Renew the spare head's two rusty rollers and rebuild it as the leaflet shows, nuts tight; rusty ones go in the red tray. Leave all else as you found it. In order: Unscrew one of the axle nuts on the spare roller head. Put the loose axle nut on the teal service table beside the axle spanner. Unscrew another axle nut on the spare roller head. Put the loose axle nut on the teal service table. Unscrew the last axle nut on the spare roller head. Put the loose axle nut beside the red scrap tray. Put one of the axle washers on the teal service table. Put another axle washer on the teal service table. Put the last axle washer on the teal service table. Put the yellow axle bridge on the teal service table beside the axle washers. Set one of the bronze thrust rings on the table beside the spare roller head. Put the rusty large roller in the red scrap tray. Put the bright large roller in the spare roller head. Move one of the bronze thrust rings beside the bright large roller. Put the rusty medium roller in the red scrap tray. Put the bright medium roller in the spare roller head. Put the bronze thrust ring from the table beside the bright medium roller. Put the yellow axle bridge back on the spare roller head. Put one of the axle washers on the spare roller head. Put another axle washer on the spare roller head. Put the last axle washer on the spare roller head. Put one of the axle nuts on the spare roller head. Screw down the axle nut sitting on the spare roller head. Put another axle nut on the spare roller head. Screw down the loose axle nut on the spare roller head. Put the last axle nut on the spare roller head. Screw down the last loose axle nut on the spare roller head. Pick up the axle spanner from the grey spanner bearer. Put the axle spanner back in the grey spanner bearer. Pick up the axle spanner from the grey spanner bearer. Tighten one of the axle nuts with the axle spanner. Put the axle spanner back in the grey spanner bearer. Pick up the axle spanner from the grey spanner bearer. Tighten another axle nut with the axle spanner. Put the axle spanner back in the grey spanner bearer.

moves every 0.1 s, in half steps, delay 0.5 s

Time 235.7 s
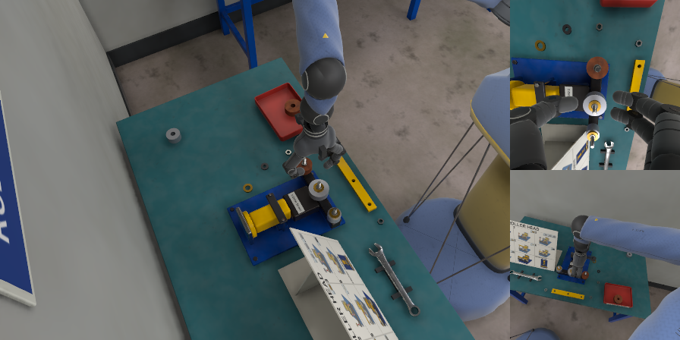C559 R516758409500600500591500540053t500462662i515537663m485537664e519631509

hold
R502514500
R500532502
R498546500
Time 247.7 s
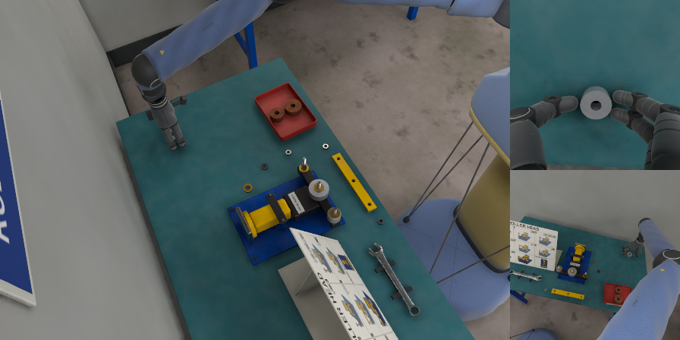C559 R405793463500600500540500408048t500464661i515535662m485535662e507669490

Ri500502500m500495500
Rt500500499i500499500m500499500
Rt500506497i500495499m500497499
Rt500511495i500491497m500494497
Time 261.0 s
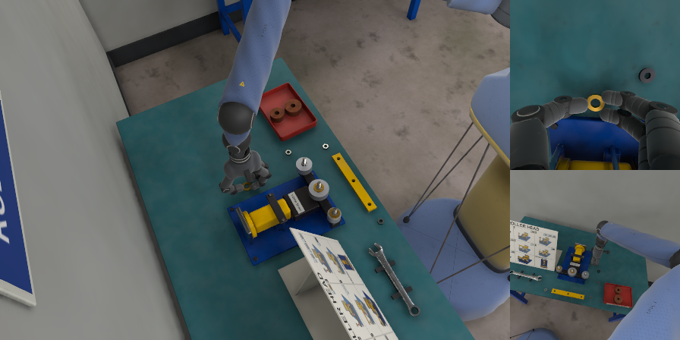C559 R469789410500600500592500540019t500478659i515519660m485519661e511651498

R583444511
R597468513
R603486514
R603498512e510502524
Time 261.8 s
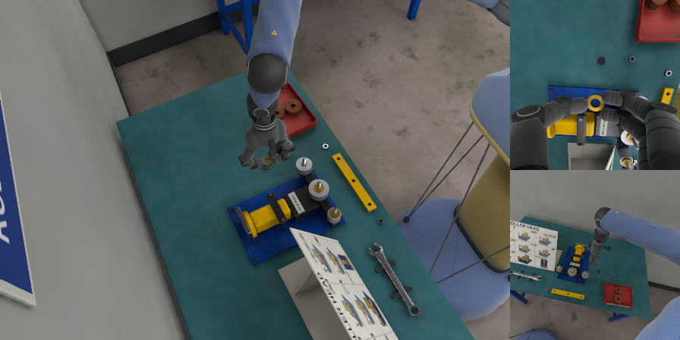C559 R492759413499600499592501540019t500478659i515519660m485519661e519636513

R510502500
hold
hold
R504504501
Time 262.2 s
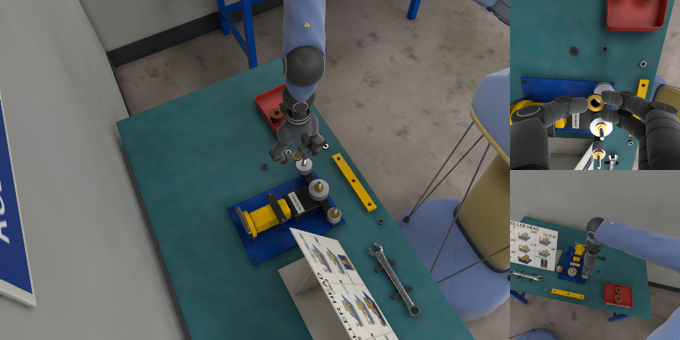C559 R510760416499600500592501540019t500478659i515519660m485519661e520636516

R506512501
R506516499
R504514499
R502518498
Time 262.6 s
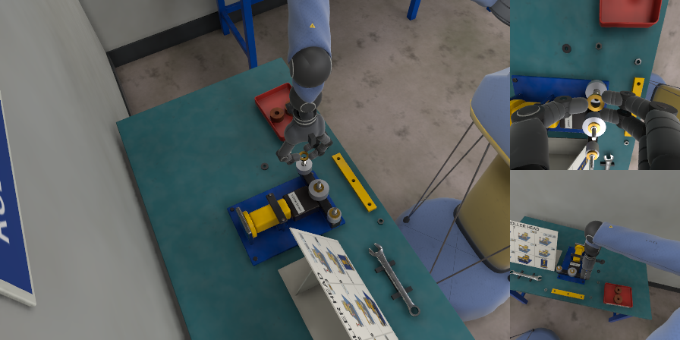C559 R512761416500600500592500540019t500478659i515519660m485519661e520637516

R502526498
R502530498
R502526498t500504497i500497499m500497498e495518495
R502514498e498506498
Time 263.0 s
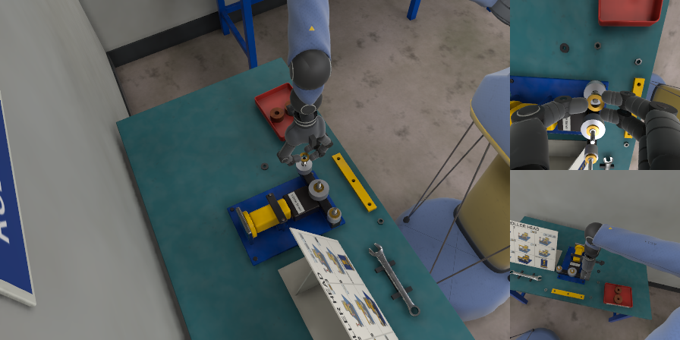C559 R513764416500600500592500540019t500478659i515519660m485519661e520639516

Re500502500
hold
hold
Rt500503499i500498499m500497499
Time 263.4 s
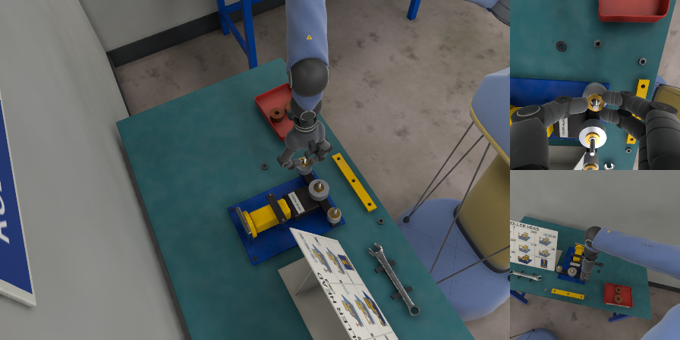C559 R512771416500600500592500540019t500478659i515519660m485519661e518643514

R502496500t500501500i500499500m500499500
R502494500t500499500i500501500m500501500
R504494499t500498500i500503500m500503500
Rt500496500i500504500m500504500
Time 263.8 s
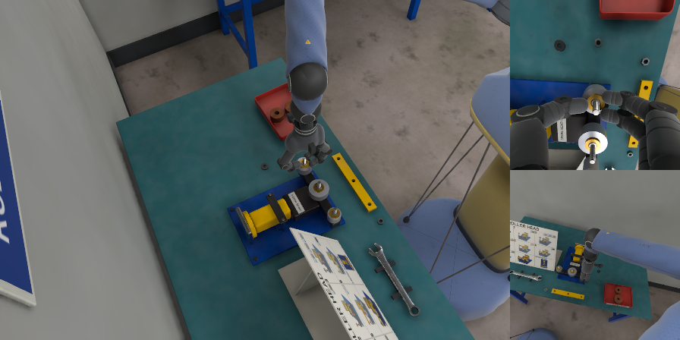C559 R512772416500600500592500540019t500478658i515519661m485519660e518642514

Rt500496500i500505500m500505500
hold
hold
R502482498t500498500i500503499m500503499
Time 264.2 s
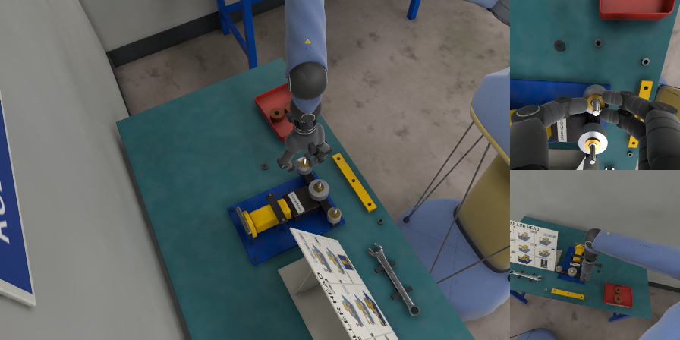C559 R512772416500600500592500540019t500478659i515520661m485520661e518642515

R502464498t500494500i500506499m500506499
R502456498
R506456499i500504500m500504500
R521458498
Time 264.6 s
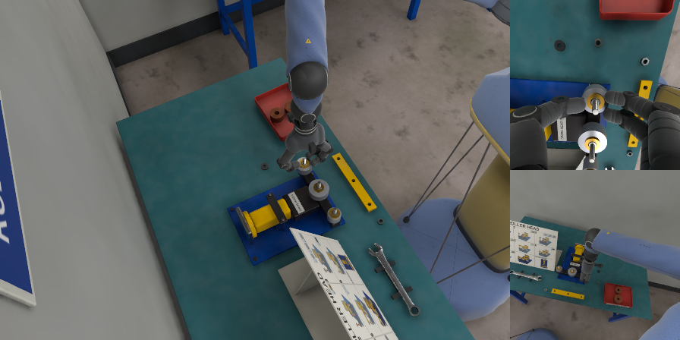C559 R513772416500600500592500540028t500474659i515524661m485524661e518642514

R540464493
R567478489e502486490
R588488487e497490481
R598494485502498498500e492494478
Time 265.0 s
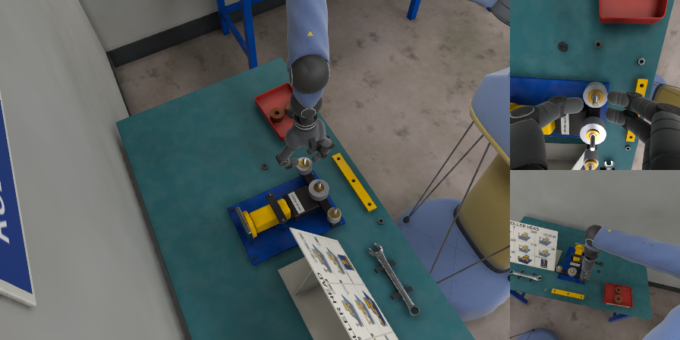C559 R513765416500600500592500540038t500469658i515530660m485530660e520638516

R598506485500498498500e489502472
R588530487
R575554489
R554572491
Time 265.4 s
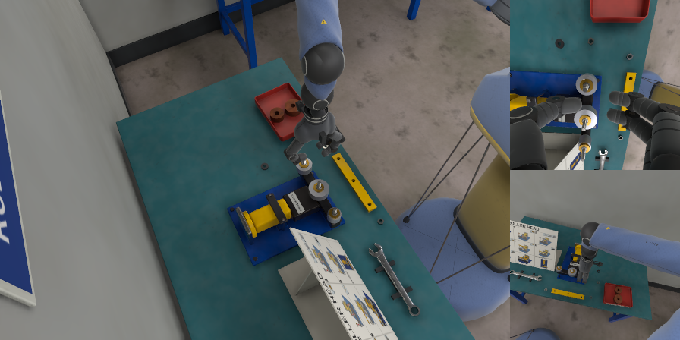C559 R523758415499600500592501540040t500468658i515530660m485530660e520634514

R534578494e478558474
R521566498
R517546497
R511522498
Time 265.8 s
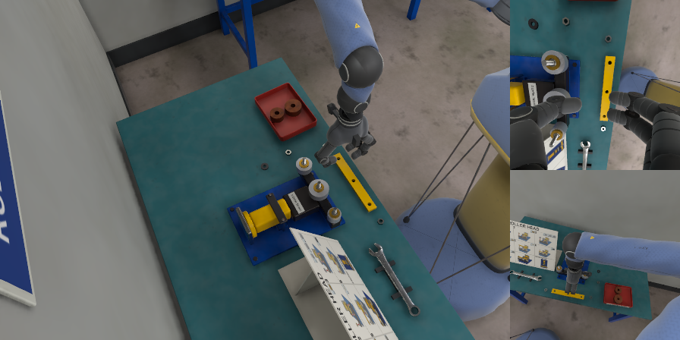C559 R543763412499600500591501541040t500468658i515530660m485530660e516637505

hold
hold
hold
hold
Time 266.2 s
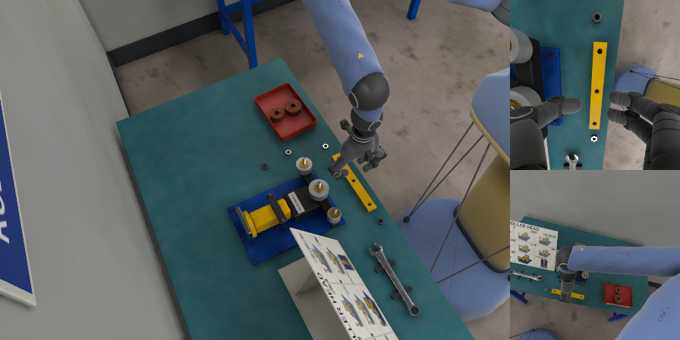C559 R550779411500600501591500541040t500468658i515530660m485530660e512648499

R502512498
R502528498
R502536500
R502538500
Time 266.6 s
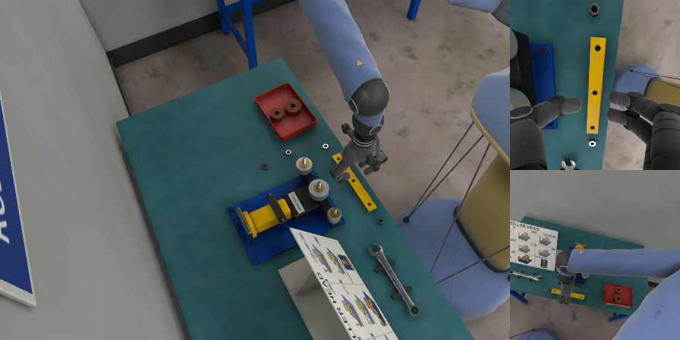C559 R550781410500600500591500541040t500468658i515530660m485530660e511649499

R502532498e497526504
R504526499e498518500
R503520496
R502518498
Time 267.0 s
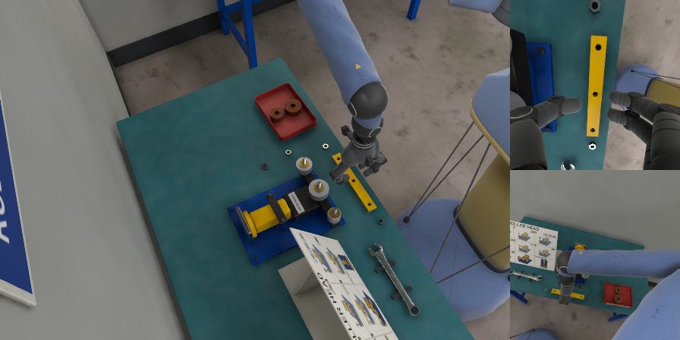C559 R550785410500600500591500541040t500468658i515530660m485530660e510653498

R504512501
hold
hold
Rt500507500i500496500m500496500
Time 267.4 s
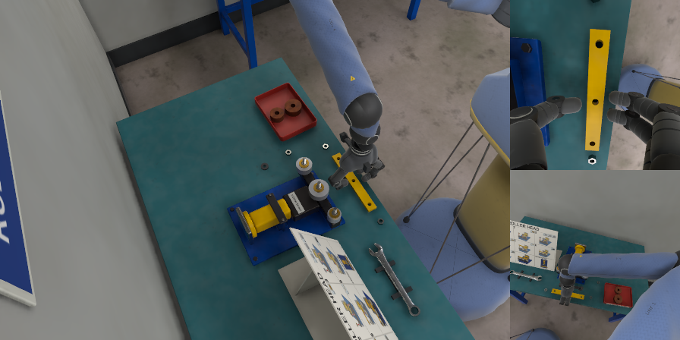C559 R550793410500600500591500541040t500468658i515530660m485530660e509658496

Rt500508500i500495500m500495500
hold
Rt500503500i500495500m500495500
Rt500498500i500495500m500495500
